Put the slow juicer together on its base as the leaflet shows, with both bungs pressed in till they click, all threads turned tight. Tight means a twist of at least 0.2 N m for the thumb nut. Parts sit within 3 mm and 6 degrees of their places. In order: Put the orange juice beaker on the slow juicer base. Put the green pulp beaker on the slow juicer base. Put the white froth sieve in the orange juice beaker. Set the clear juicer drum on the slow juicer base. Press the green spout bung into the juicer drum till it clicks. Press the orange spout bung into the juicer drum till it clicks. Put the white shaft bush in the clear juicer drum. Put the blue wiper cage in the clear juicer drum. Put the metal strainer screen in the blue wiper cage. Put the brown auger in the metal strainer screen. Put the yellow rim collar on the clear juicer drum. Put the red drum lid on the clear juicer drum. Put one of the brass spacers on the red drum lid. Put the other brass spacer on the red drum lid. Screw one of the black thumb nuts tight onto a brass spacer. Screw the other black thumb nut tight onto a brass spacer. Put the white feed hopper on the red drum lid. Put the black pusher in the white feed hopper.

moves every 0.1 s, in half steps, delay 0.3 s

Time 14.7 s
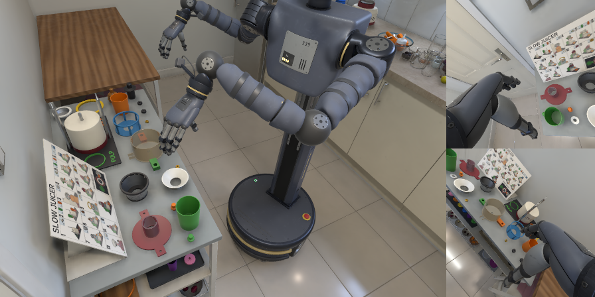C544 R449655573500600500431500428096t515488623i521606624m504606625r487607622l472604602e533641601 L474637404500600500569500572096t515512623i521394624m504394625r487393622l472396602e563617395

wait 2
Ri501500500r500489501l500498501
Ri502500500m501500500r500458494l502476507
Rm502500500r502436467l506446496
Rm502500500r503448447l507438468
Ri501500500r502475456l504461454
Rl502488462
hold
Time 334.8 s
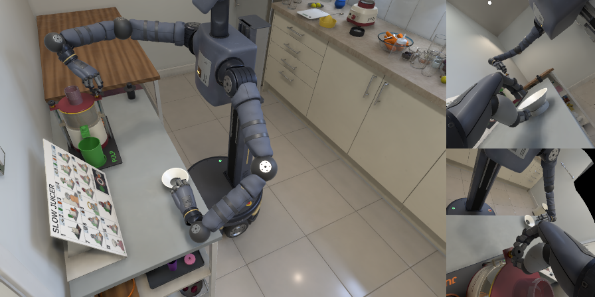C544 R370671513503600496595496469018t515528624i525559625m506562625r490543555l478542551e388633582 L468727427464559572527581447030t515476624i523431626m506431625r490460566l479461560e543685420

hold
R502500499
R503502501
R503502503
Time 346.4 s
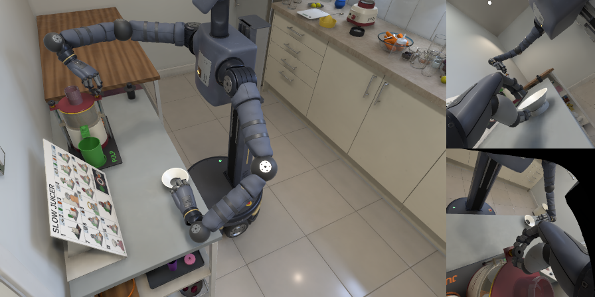C544 R369671513503600496595496469018t515528624i525559625m506562625r490543555l478542551e388634581 L468727427464559572527581447030t515476624i523431626m506431625r490460566l479461560e543685420

R500492500
R505492502
R509494505
R506500504
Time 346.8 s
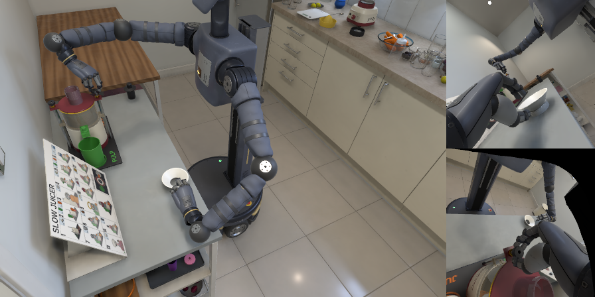C544 R369671513503600496595496469018t514528624i525559625m506562625r490543555l478542551e388634581 L468727427464559572527581447030t515476624i523431626m506431625r490460566l479461560e543685420

R503504501t504518495i497488496m501495498
R499506498501500497500
hold
R499500498500500500500
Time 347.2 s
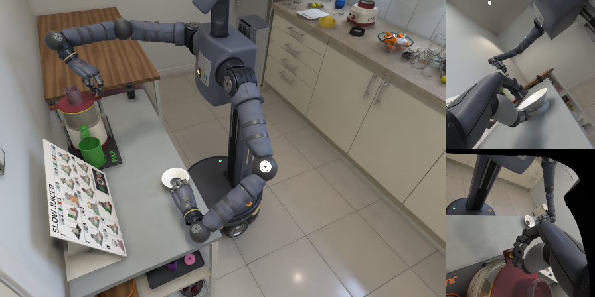C544 R370670514503600495595496469018t514528624i525559625m506562625r490543555l478542551e388634582 L468727427464559572527581447030t515476624i523431626m506431625r490460566l479461560e543685420

R502500499
R503500501
R502500504
R500500504
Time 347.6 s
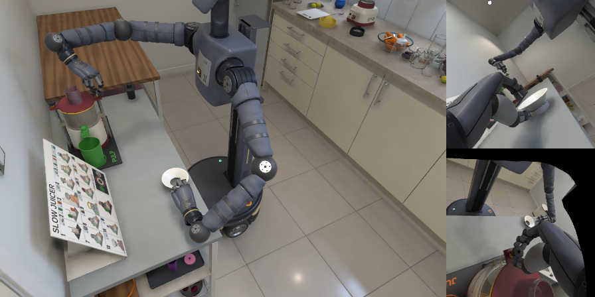C544 R370671513504600496595495469018t516528625i524560626m507562625r490543555l478542551e388634582 L468727427464559572527581447030t515476624i523431626m506431625r490460566l479461560e543685420

R499500503
R497502499
R498502496
R501500497
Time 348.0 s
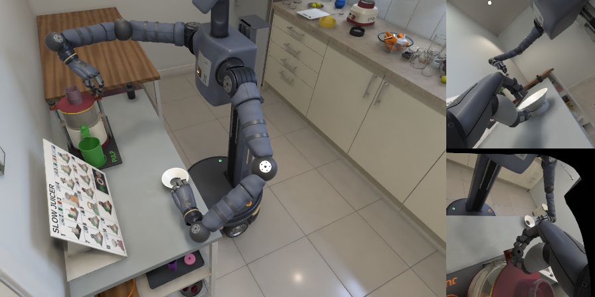C544 R370671514503600496595495469018t516528625i524560626m507562625r490543555l478542551e388634582 L468727427464559572527581447030t515476624i523431626m506431625r490460566l479461560e543685420

R504500498
R503500501
R502500504
R499502503
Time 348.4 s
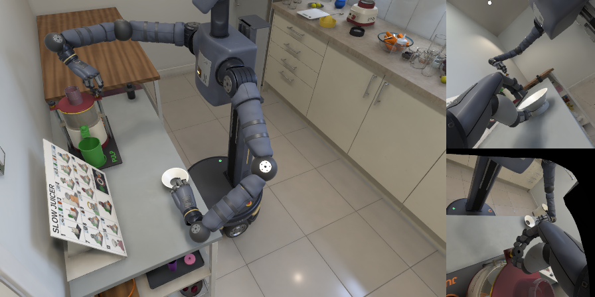C544 R370671513503600496595495469018t516528625i524560626m507562625r490543555l478542551e388635582 L468727427464559572527581447030t515476624i523431626m506431625r490460566l479461560e543685420

hold
R498502501
R500502500
R500504500
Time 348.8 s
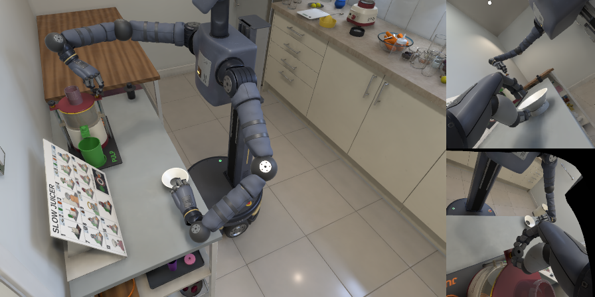C544 R370672514503600496595495469018t516528625i524560626m507562625r490543555l478542551e388635582 L468727427464559572527581447030t515476624i523431626m506431625r490460566l479461560e543685420

R500504500
R500504500
R500506500
R501506502
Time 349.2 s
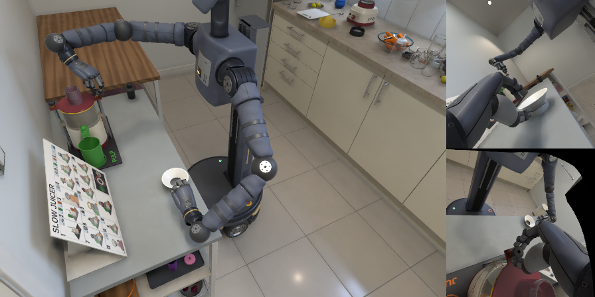C544 R370672514504600496595495469018t516528625i524560626m507562625r490543555l478542551e388635582 L468727427464559572527581447030t515476624i523431626m506431625r490460566l479461560e543685420

R501504502
hold
hold
R482502483503500501500t501509498i498493498m500497499
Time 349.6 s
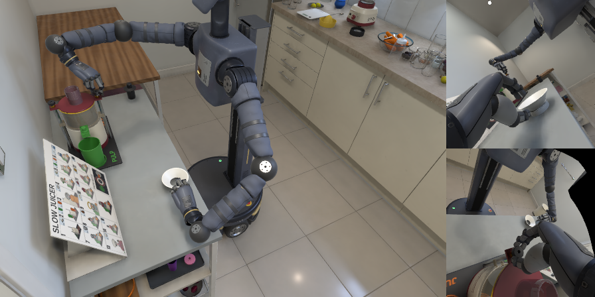C544 R370673513503600496595495469018t515528624i524560626m507562625r490543555l478542551e388636582 L468727427464559572527581447030t515476624i523431626m506431625r490460566l479461560e543685420

R471502467506500504500t501500500i500500501m500499500
R492502464505502507500t498496500i499498499m500501500
R520504481504502505500t498493500i498496498m500504500e500492511
R532502526503500503500t499493500i499501498m500506500e494496554
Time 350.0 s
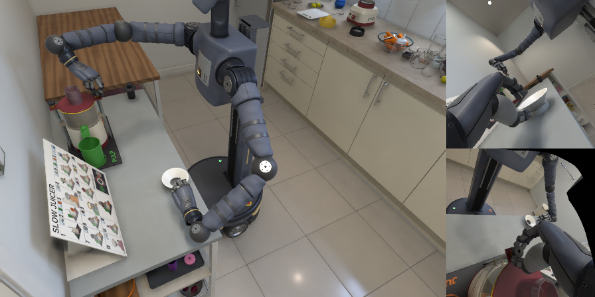C544 R369673512503600498595496470019t519531624i526566627m507563626r490543555l478542551e389635576 L468727427464559572526581447030t515476624i523431626m506431625r490460566l479461560e543685420

R529498564t499498500i500506500r500499502l500499501e495500576
R500498563i500505500
R474500532t505507500
R463498472m499500500r500499502l501499505
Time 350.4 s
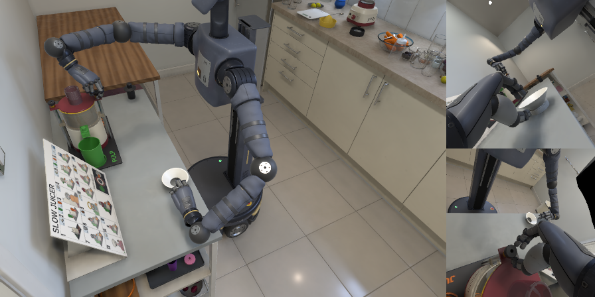C544 R372674512500600501595501469030t511521624i524564625m507566625r490543555l478541551e388634584 L468727426464559572527581448030t515476624i523431626m506431625r490460566l479461560e543685420

R471502430t500501500r500498506l501499504
R498504438
R527504476i498495499r500499504l500500502
R536500530r500500502e494502559
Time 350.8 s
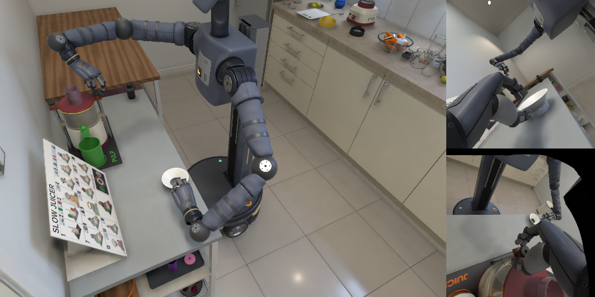C544 R368673514500600500595500469031t516526624i525570626m508573626r490542558l478540554e389634576 L468727427464559572527581447030t515476624i523431626m506431625r490460566l479461560e543685420

R529498564i500499500r500500502l500500502e495498582
R498500559t504502500
R475498530t507507500r500500502l500500502
R463498474t502503500
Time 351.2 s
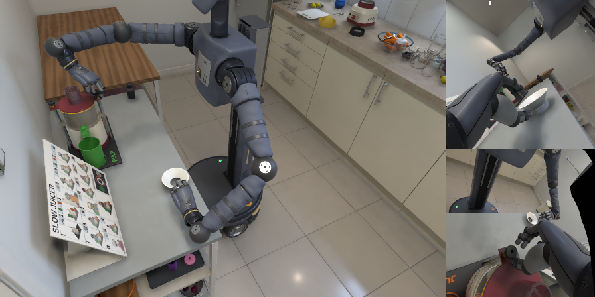C544 R372674512499600500595501469032t509521624i523568625m506568625r491540564l478540557e388634584 L468727427464559572527581448030t515476624i523431626m506431625r490460566l479461560e543685420

R469502431t500501500
R498504438l501500501
R527502476m500497499
R537500528e497500560
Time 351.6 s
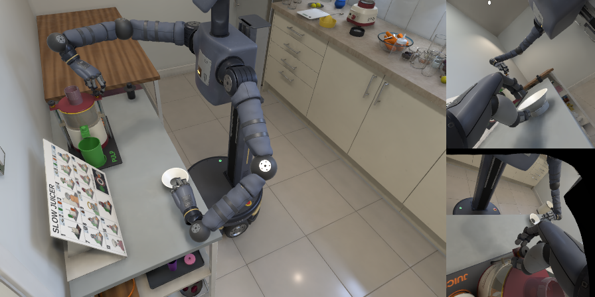C544 R368674514501600500595500469030t516526624i525570626m507573627r491540566l478540559e389634576 L468727427464559572526581447030t515476624i523431626m506431625r490460566l479461560e543685420

R529498564e494500580
R499498561t504501500e497502555 Le500498500
R474500532t508507500e500498511
R463502474t502503500
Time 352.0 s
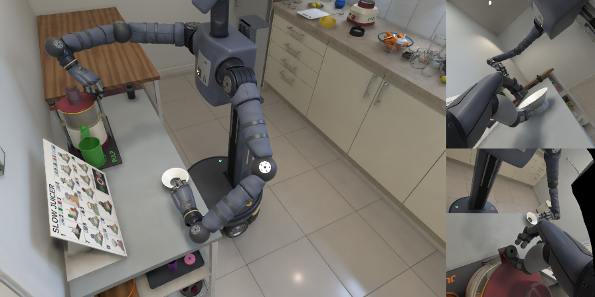C544 R372674512499600500595501469031t508522624i524568626m506567625r491540566l479539559e388635584 L468728427464559572527581448030t515476624i523431626m506431625r490460566l479461560e543685420

R470498428t500501500
R500502437
R527502476
R536500530
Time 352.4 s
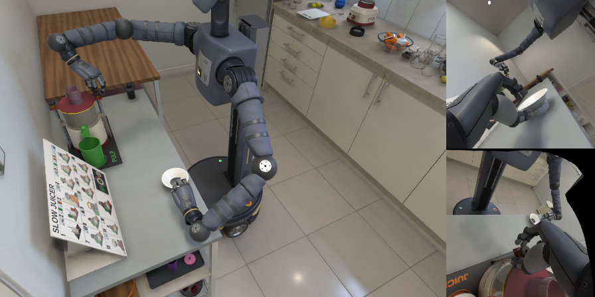C544 R368674514500600500595500469030t516526625i525570626m507573626r491540566l479539559e389634576 L468727427464559572527581447030t515476624i523431626m506431625r490460566l479461560e543685420

R529498564e493502578
R498500559e499498555 Le500500500
R475500530t508507499
R463500474t503503500
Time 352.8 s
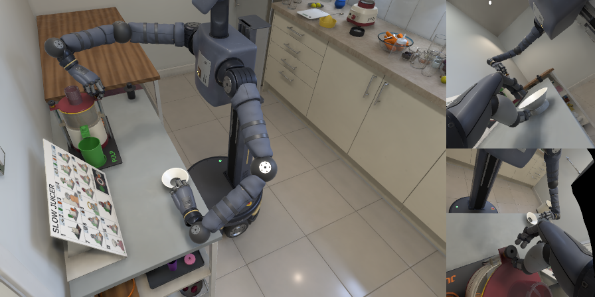C544 R372674512499600500595501469031t508521625i524568626m507567625r491540566l479539559e388635584 L468727427464559572527581448030t515476624i523431626m506431625r490460566l479461560e543685420

R471498430t501501500
R498502438t499500500
R527502476i498495499
R538500530e493500557
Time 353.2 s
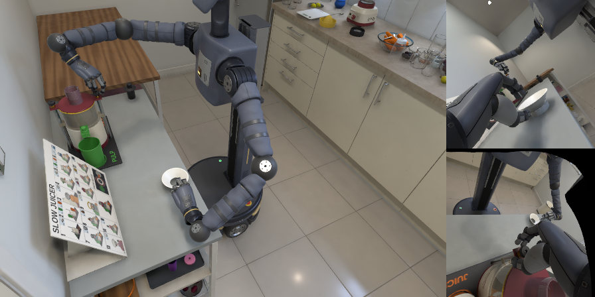C544 R368674514500600500595500469030t516527624i525570626m507573626r491540566l479539559e389634576 L468727427464559572527581447030t515476624i523431626m506431625r490460566l479461560e543685420

R529498564e494500580
R499500561t505501500e499500556
R474500532t509507500
R463498474t503503500
